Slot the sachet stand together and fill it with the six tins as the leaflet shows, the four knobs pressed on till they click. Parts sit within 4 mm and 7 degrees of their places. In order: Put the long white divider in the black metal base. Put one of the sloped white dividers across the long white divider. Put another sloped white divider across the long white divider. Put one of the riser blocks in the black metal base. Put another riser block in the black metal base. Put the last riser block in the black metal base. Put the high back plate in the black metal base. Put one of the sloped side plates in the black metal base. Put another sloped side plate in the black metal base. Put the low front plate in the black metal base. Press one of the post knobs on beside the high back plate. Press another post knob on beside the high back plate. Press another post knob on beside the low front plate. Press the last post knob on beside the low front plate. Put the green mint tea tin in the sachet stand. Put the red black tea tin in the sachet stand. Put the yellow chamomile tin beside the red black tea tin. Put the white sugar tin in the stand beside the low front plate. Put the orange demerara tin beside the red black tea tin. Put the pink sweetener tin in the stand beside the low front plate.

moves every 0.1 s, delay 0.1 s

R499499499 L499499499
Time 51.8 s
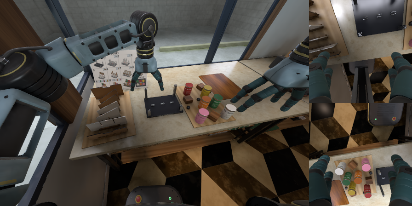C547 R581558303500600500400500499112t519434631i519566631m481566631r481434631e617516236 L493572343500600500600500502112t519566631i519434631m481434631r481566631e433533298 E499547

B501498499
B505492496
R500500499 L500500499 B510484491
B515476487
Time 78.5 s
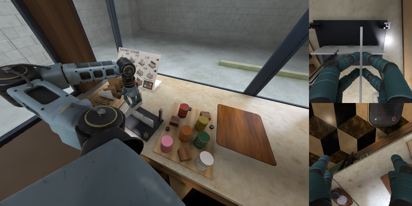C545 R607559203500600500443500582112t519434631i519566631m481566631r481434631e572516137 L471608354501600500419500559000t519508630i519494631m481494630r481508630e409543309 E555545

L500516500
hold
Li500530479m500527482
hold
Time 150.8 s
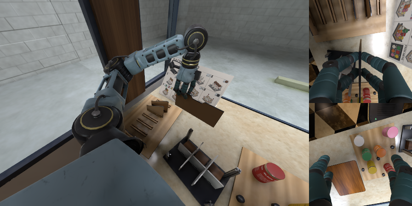C545 R607559203500600500443500582112t519434631i519566631m481566631r481434631e571516136 L537577334503600497572500569000t519506630i519492631m481492631r481506631e467553349 E555545

L536517429497506498500
L533517435497505498500
L525518449497504498500t500482490i500529480m500529480
L517517464498503499500
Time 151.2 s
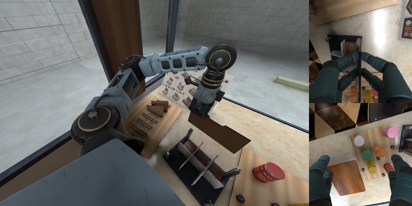C545 R607559203500600500443500582112t519434631i519566631m481566631r481434631e571516137 L548583313503600495576500564000t519506630i519493631m481492631r481506631e481552348 E555545

L509513480
L503507490499501499500
hold
hold
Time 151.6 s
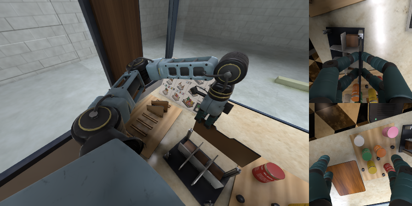C545 R607559203500600500443500582112t519434631i519566631m481566631r481434631e571516136 L551586307504600495577500563000t519506630i519493631m481493631r481506631e485554347 E555545

hold
hold
hold
L499500501
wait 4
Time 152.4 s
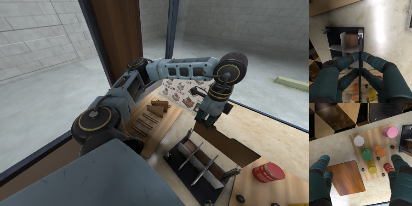C545 R607559203500600500443500582112t519434631i519566631m481566631r481434631e571516136 L551586308504600494577500563000t519506630i519493631m481493631r481506631e485554347 E555545

L498501500499500500500
L497504501498500500500
L497506501
L498506501
L499506500
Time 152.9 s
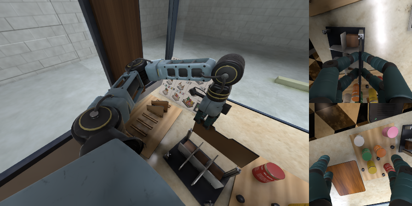C545 R607559203500600500443500582112t519434631i519566631m481566631r481434631e571516136 L550588308504600493577502563000t519506630i519493631m481493631r481506631e484555348 E555545

L499507500
L499507500
L499507500
hold
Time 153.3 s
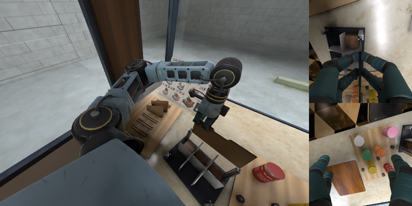C545 R607559203500600500443500582112t519434631i519566631m481566631r481434631e571516137 L550591308504600493577502563000t519506630i519493631m481493631r481506631e483556348 E555545

hold
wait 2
L499500500500500500500
L498501499501501501500
L498502499503501502500
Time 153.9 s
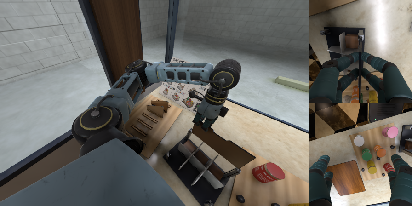C545 R607559203500600500443500582112t519434631i519566631m481566631r481434631e571516136 L550591308504600493577502563000t519506630i519493631m481493631r481506631e484556348 E555545

L500503498504501502500
L501504497504501502500t500483491
hold
L500501499501500501500
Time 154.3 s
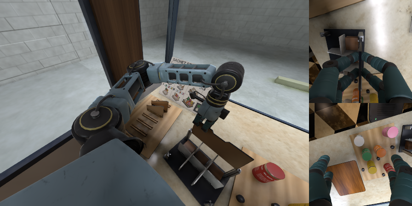C545 R607559203500600500443500582112t519434631i519566631m481566631r481434631e571516137 L550593308501600497578501562000t519506630i519493631m481493631r481506631e486556347 E555545

hold
hold
hold
L499508498501500500500
L500517497501500501500
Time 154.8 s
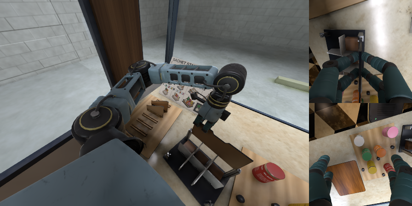C545 R607559203500600500443500582112t519434631i519566631m481566631r481434631e571516137 L551593308500600497578501562000t519506630i519493631m481493631r481506631e487556347 E555545

L500524497501500501500
L499526498
L499526499
L499527499
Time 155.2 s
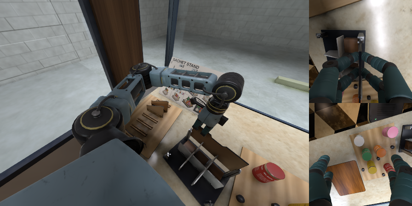C545 R607559203500600500443500582112t519434631i519566631m481566631r481434631e571516136 L551601307499600499578502562000t519506630i519493631m481493631r481506631e487559347 E555545

L499527499
L499527499
L499526499
L499524499
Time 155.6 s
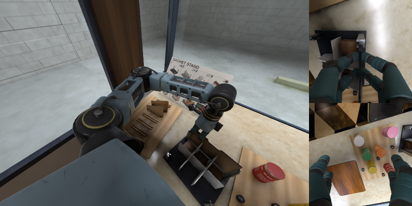C545 R607559203500600500443500582112t519434631i519566631m481566631r481434631e571516136 L551610307499600499578502562000t519506630i519493631m481493631r481506631e486563346 E555545

L499516499
hold
hold
L499500499
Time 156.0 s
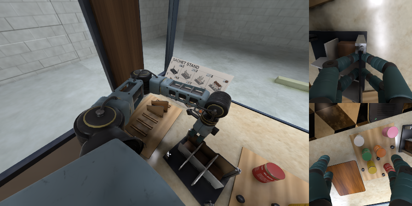C545 R607559203500600500443500582112t519434631i519566631m481566631r481434631e571516136 L551615307499600499578502562000t519506630i519493631m481493631r481506631e486565346 E555545

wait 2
Lt500491496i500515492m500516492r500484492
L499499499t500499500i500499500m500499500r500499500
Lt500502500i500498500m500498500r500502500
L499497499t500504500i500496500m500496500r500504500
L499485500500501500500t500511500i500490500m500490500r500511500
L497472502500503500500t500518500i500484500m500484500r500519499
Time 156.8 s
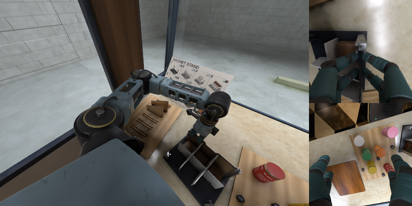C545 R607559203500600500443500582112t519434631i519566631m481566631r481434631e571516136 L551614307499600499578502562008t519512631i519488631m481488631r481512631e486564346 E555545

L491465510501515500500t500514500i500487500m500487500r500514499
L483465519501530500500t500507500r500508500
L476472527500543500500t500501500i500497500m500497500r500502500
L472480531500550500500
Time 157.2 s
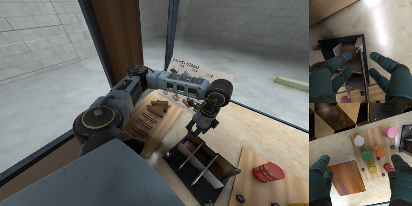C545 R607559203500600500443500582112t519434631i519566631m481566631r481434631e571516137 L547603312500600499592501538033t519525631i519475631m481475631r481525631e480560348 E555545

L471486534500553501500e461488504
L470488534500555500500e460490501
L470491534500555500500
L470493534500556500500
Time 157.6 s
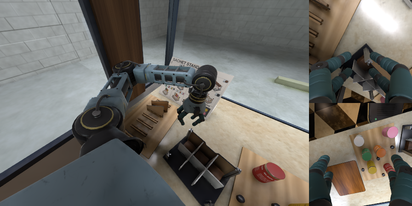C545 R607559203500600500443500582112t519434631i519566631m481566631r481434631e571516136 L537599323500600499597500477033t519525631i519475631m481475631r481525631e466557349 E555545

L470496534501556500500
L470498534501556500500
L470501534500556500500
L470504534500556500500
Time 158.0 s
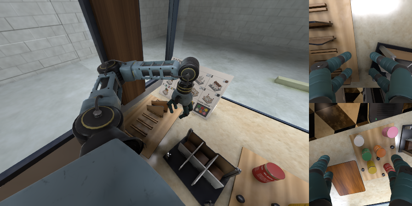C545 R607559203500600500443500582112t519434631i519566631m481566631r481434631e571516136 L528598335500600500564500423033t519525631i519475631m481475631r481525631e453556347 E555545

L470507534500556500500
L470510534501556500500
L470512534501555500500
L470513534500555500500
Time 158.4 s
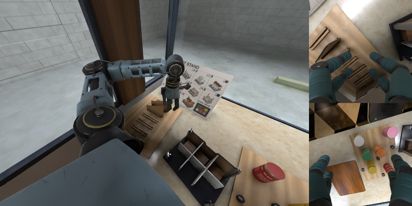C545 R607559203500600500443500582112t519434631i519566631m481566631r481434631e571516136 L518601346500600500505500400033t519525631i519475631m481475631r481525631e442554343 E555545

L472512532500553501500
L474512529500548501500
L480516522501537500500
L486519514501525500500
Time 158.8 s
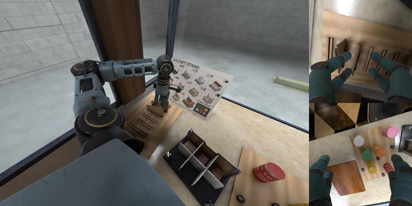C545 R607559203500600500443500582112t519434631i519566631m481566631r481434631e571516136 L510606357500600499451499413033t519525631i519475631m481475631r481525631e435553339 E555545

L492515507501514500500
hold
hold
L500500499500500500500
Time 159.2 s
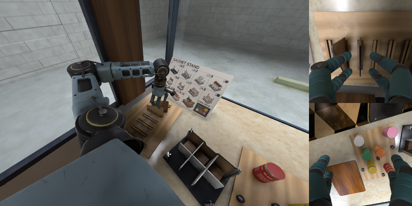C545 R607559203500600500443500582112t519434631i519566631m481566631r481434631e571516137 L508610359500600500441500419033t519525631i519475631m481475631r481525631e434553338 E555545

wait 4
L500499499
hold
hold
L499508499t500495500i500505500m500505500r500495500
L499516499
L499523499t500495500i500505500m500505500r500495500
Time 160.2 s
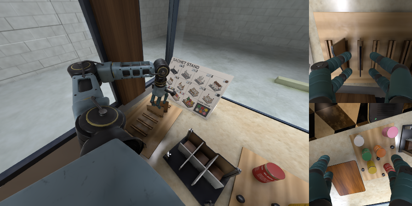C545 R607559203500600500443500582112t519434631i519566631m481566631r481434631e571516137 L508611358500600500441500419029t519522631i519477631m481477631r481523631e434553339 E555545

L499524500t500495500i500505500m500505500r500495500
L499520500t500495500i500505500m500505500r500495500
L499514499t500495500i500505500m500505500r500495500
L500507499t500495500i500505500m500505500r500495500
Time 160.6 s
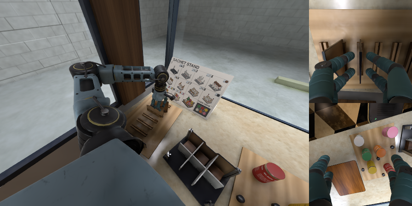C545 R607559203500600500443500582112t519434631i519566631m481566631r481434631e571516136 L508619359500600500441499419017t519516631i519483631m481483631r481517631e435554339 E555545

L499503499t500495500i500505500m500505500r500495500
Lt500495500i500505500m500505500r500495500
Lt500495500i500505500m500505500r500495500
Lt500495500i500505500m500505500r500495500
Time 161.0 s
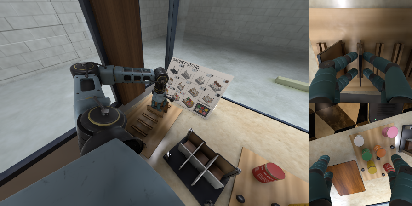C545 R607559203500600500443500582112t519434631i519566631m481566631r481434631e571516137 L508620359500600500441500419005t519510631i519488631m481488631r481512631e435554339 E555545

Lt500495500i500505500m500505500r500495500
Lt500501500i500501500m500506500r500495500
Lt500496498i500507497m500507497r500494497
Lt500488494i500519490m500518490r500483491
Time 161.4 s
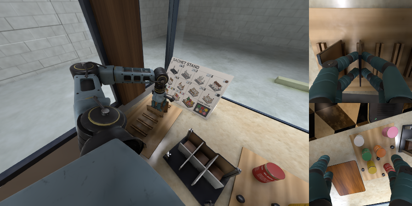C545 R607559203500600500443500582112t519434631i519566631m481566631r481434631e571516137 L508620359500600500441500419002t519509632i519491632m481492632r481508632e435554339 E555545

Lt500480489i500528482m500528481r500472482
Lt500480488i500529481m500529480r500471480
hold
Lt500481489
Lr500472481
L500492499
L500480499
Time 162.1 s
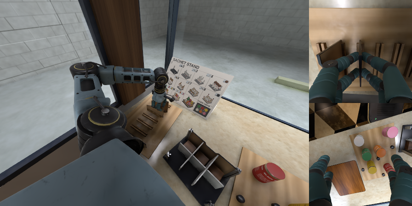C545 R607559203500600500443500582112t519434631i519566631m481566631r481434631e571516136 L508620358500600500441500419000t519506630i519493631m481493631r481507631e435554339 E555545

L504466492500494500500
L511455480500485500500
L520454464500474500500
L529459449500464500500
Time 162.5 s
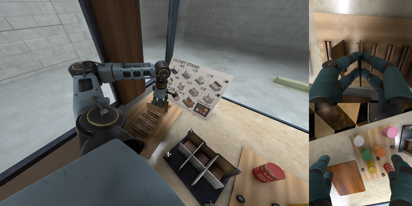C545 R607559203500600500443500582112t519434631i519566631m481566631r481434631e571516136 L511607353500600500453500412000t519506630i519493631m481493631r481507631e436553339 E555545

L535465439499457500500e535504518
Re500498499 L538468434499453500500e545503520
L538468432499452500500e555501520
L538469432499452500500e564499518
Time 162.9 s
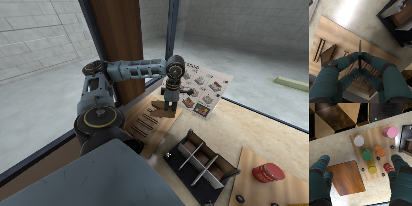C545 R607560203500600500443500582112t519434631i519566631m481566631r481434631e571516136 L523596333500600500502500400000t519506630i519493631m481493631r481507631e449555345 E555545

Re499500500 L537471433499453500500e568496514
L535474437499456500500e570492507
L528485449499464500500
L518502465499476500500
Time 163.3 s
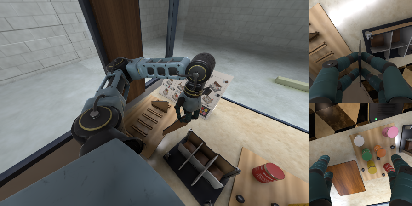C545 R607559203500600500443500582112t519434631i519566631m481566631r481434631e571516137 L535587312500600500550500414000t519506630i519493631m481493631r481507631e471553349 E555545

L509512481499487499500
L502511492499494499500
hold
L499501499
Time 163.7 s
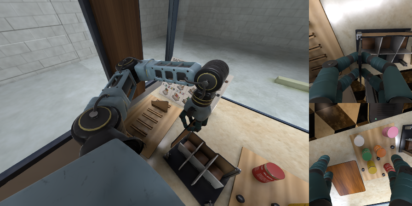C545 R607559203500600500443500582112t519434631i519566631m481566631r481434631e571516137 L537590308501600499560499420000t519506630i519493631m481493631r481507631e475554349 E555545

L499500499500500500500
hold
L499500500
L499502500501500501500
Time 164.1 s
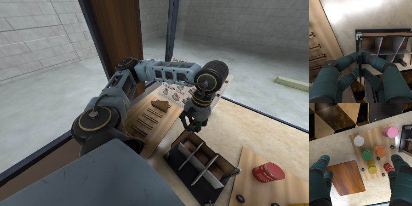C545 R607559203500600500443500582112t519434631i519566631m481566631r481434631e571516137 L537591308501600499560499420000t519506630i519493631m481493631r481507631e475554349 E555545

L498504501
L498506501501500501500
L498506500
L499507500
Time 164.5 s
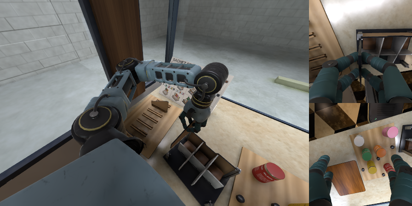C545 R607559203500600500443500582112t519434631i519566631m481566631r481434631e571516137 L537592308500600500560500420000t519506630i519493631m481493631r481507631e475554349 E555545

L499507500
L499507500
L499506500
hold
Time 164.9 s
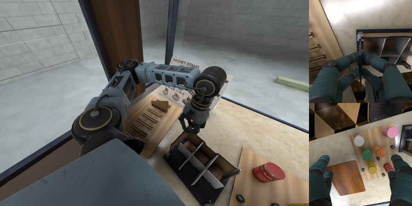C545 R607559203500600500443500582112t519434631i519566631m481566631r481434631e571516137 L537595308499600500560500420000t519506630i519493631m481493631r481507631e475555349 E555545

hold
hold
L499500499
hold
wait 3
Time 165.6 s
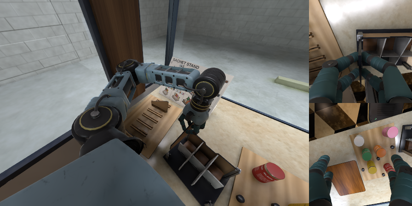C545 R607559203500600500443500582112t519434631i519566631m481566631r481434631e571516137 L537595308500600500560500420000t519506630i519493631m481493631r481507631e474555349 E555545

hold
L498500500
Lt500482490m500529480
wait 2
L500504501500502500500
L500508502500504500500
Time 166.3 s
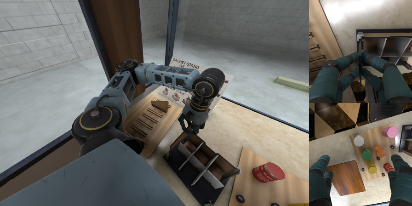C545 R607559203500600500443500582112t519434631i519566631m481566631r481434631e571516137 L537596308500600500560500420000t519506630i519493631m481493631r481507631e474556349 E555545

L500512502500505500500
L499513502500505500500
L499513502
L499513500500501500500
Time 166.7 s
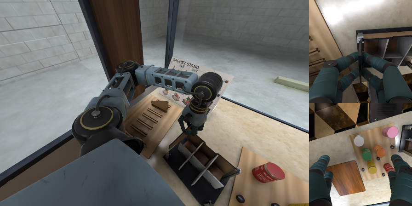C545 R607559203500600500443500582112t519434631i519566631m481566631r481434631e571516137 L537600309499600500556500417000t519506630i519493631m481493631r481507631e473557349 E555545

L500512499500496500500
L501512498501492500500
L501512498
L500512499500497500500
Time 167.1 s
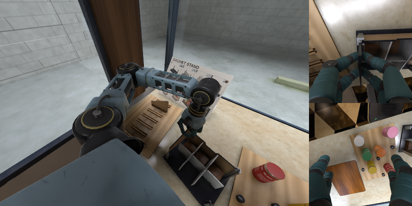C545 R607559203500600500443500582112t519434631i519566631m481566631r481434631e571516137 L537604309499600501560501420000t519506630i519493631m481493631r481507631e474559349 E555545

L499508499
hold
hold
hold
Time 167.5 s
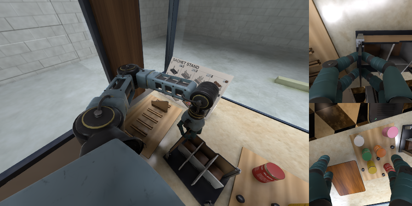C545 R607559203500600500443500582112t519434631i519566631m481566631r481434631e571516137 L537607308499600500561501420000t519506630i519493631m481493631r481507631e474560349 E555545

L499500500
L499502500
L499504500501500500500
L499505500
L499505500
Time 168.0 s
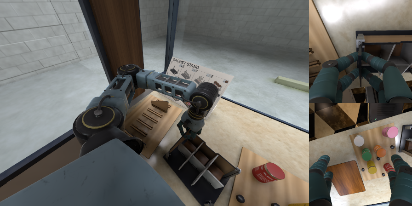C545 R607559203500600500443500582112t519434631i519566631m481566631r481434631e571516137 L537608309499600501561501420000t519506630i519493631m481493631r481507631e474560349 E555545

L499505500
L499505500
hold
hold
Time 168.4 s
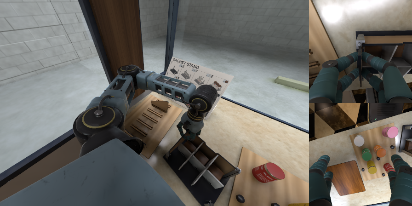C545 R607559203500600500443500582112t519434631i519566631m481566631r481434631e571516137 L537610309499600501561502421000t519506630i519493631m481493631r481507631e473561349 E555545

hold
hold
L499510499
L498520499
L498527499
